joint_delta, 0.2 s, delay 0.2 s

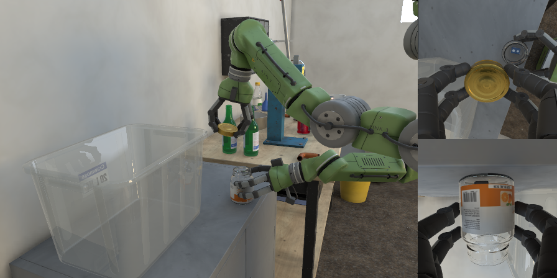R joints -32 -26 24 98 -36 -44 -27, 542 -41 57, 94 6 -33, -6 100 0, 62, tips 19 -39 146, 18 39 146, -18 39 146, -18 -40 146. L joints -23 14 66 50 115 152 150, 579 -9 237, 26 -9 -96, -95 -20 -24, 42, tips 19 28 146, 18 -30 146, -18 -30 146, -18 29 146. Torso joints 778. Camera 254 797 469, 41 -86 -29, -91 -42 -4

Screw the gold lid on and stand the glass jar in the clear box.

R500502495496491506507485t500525494i500464490m500462489r500537490 L463549397413504509573485t498476492i506535486m506536485r507466487 T504
